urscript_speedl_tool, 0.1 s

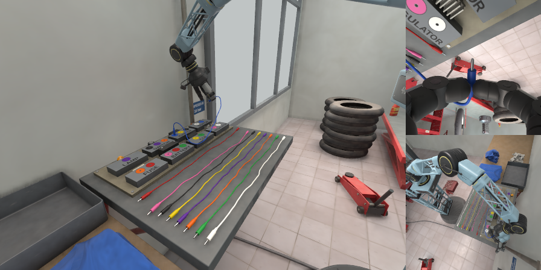R 35 219 994, 48 87 15, -28 0 96, 1, tips 0 -15 158, 30 107 171, 0 9 160, -30 95 176. Base. Camera 378, -2 39 92, 100 5 0

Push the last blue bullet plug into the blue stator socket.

speedl(in_tool([0.035, 0.054, -0.026, -0.50, -0.36, -0.83]), a=5)
rq_move(255)
set_thumb([0.000, 0.000, 0.000])
set_index([0.000, 0.000, 0.000])
set_middle([0.000, 0.000, 0.000])
set_ring([0.000, 0.000, 0.000])
set_base([0.000, 0.000, 0.00])
